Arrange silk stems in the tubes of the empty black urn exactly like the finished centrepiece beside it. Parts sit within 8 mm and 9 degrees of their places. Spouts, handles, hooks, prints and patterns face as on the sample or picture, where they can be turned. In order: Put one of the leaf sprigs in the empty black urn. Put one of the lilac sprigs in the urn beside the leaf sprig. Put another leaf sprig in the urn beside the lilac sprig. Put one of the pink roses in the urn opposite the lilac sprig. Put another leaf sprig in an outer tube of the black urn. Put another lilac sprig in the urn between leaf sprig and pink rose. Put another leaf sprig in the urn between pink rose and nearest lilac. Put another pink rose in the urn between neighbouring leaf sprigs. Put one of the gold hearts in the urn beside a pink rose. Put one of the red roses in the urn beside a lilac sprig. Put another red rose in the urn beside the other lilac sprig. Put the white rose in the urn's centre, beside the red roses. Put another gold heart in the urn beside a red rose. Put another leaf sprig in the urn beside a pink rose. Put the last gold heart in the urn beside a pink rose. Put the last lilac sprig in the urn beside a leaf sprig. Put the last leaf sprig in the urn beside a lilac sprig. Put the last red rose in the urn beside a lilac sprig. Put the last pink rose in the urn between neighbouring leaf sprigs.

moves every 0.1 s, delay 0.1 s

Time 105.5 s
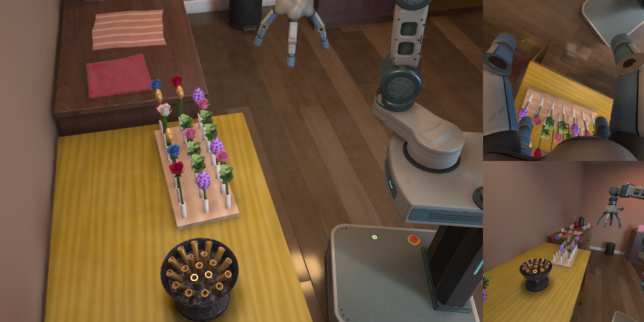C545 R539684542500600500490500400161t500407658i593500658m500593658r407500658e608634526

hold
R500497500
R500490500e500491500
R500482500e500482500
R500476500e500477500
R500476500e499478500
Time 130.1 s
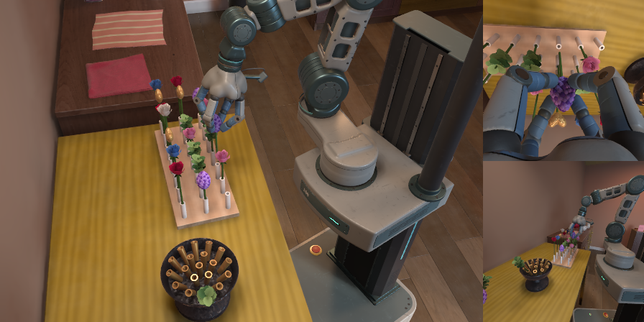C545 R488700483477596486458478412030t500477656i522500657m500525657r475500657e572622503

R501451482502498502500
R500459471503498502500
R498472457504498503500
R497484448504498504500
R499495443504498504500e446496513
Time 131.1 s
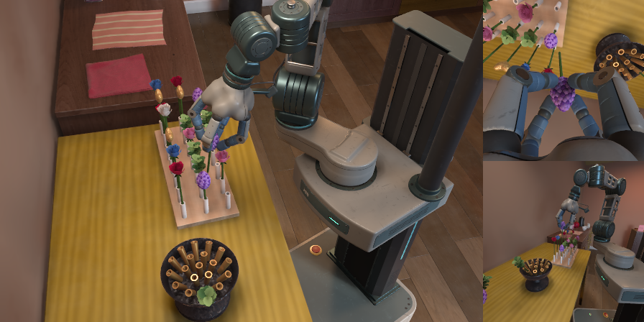C545 R488683436466594497467485407030t500477656i522500657m500525657r475500657e541621497

R506505443506498504500t500505498i492500496m501490496r510500496
R508505443506498504500m501490496
R512504444505498505500m501490496
R513503446505498505500
R512502454505498504500
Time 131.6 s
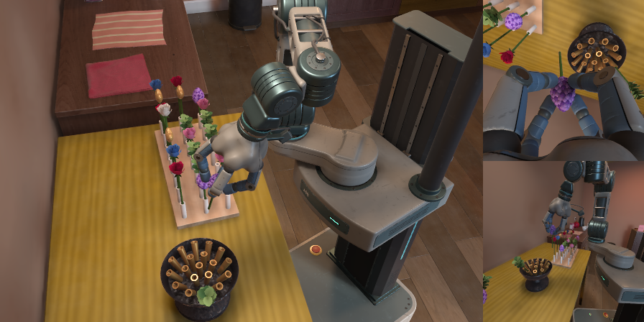C545 R493685407459591505471492405030t500476657i522500657m500525657r475500657e533621463

R511502463504498503500t500506497i490500496m501488495r512500495
R510501469503499503500t500505498i492500497m501490496r510500496e501501459
R510501470504499503500m501490496e501496461
R512503467504499503500m501490496
R514503466504498504500t500506498i491500496m501489495r511500495
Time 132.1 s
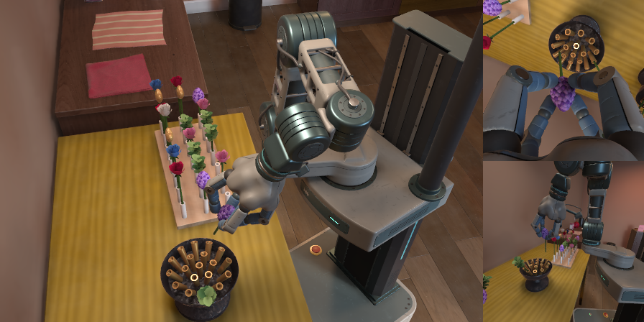C545 R498686389454588511473498404030t500476656i523500657m500525657r475500657e534622440

R515504466505498504500m501490496r510500496e523497457
R517509459506498504500m501490496e529500449
R518517454506498504500i490500496m501489495r511500495e530505446
R510525463504499504500i491500496m501489495e521506456
R501530476503499502500t500507497i490500496m501488495r512500495e510505473
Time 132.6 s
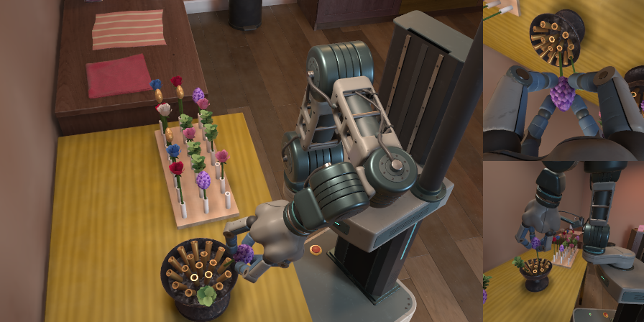C545 R505692369448584518475506403030t500476657i522500657m500525657r475500657e546623416

R496528491501499501500t500508497i488500495m502486494r514500494e499503490
R495521500t500509496i487500494m502485493
R496511504m502485493r515500493
Rm502485493
Rt500506497i491500496m502489495r511500495
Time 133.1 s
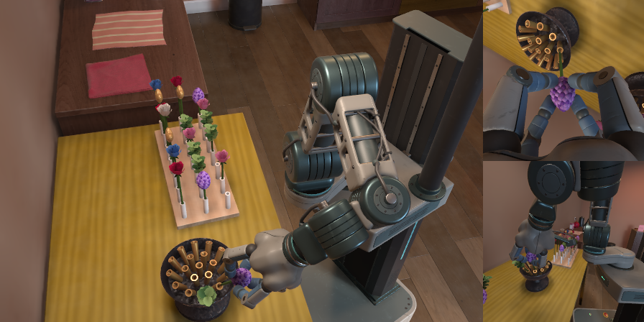C545 R503702368447583519476507403029t500477656i522500657m500525657r475500657e545624413

Rt500505498i492500497m502490496r510500496
Rm502490496
Rm502490496
Rm502490496
R500503501m502490496
R499506503499499501500m502490496
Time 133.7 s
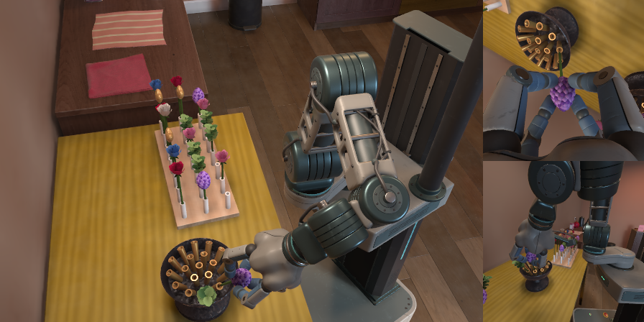C545 R503702368447583518476506403030t500476656i523500657m500525657r475500657e545624414

R497508505m502490496
R496510506m502490496
R495513506m502490496
R495515506m502490496
R495515506500500500500m502490496
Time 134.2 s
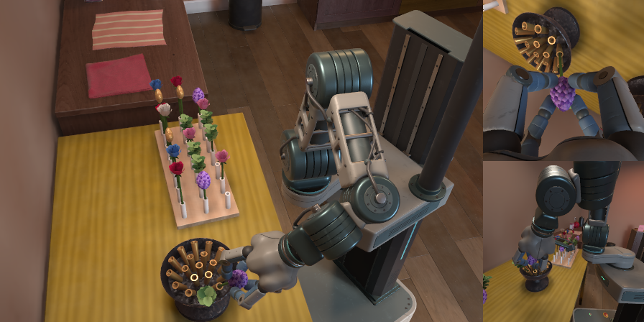C545 R501708370446582517477505403030t500476656i523500657m500525657r475500657e543623416

R495513505501500501500m502490496
R497510503m502490496
R498507502501500501500m502490496
Rm502490496
R500501500m502490496
